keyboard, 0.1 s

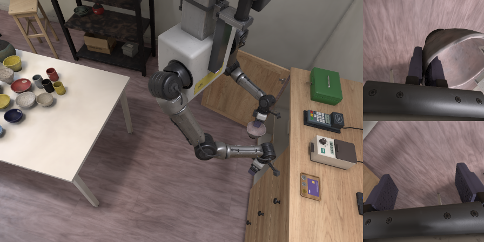R 489 1223 557, 0 100 0, -67 0 -75, 94. L 542 1224 840, -9 96 -28, -33 -29 -90, 9. Base. Camera 2057, 5 82 57, 100 -6 0

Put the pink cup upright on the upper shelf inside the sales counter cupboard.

R> f9 L> f10 x9
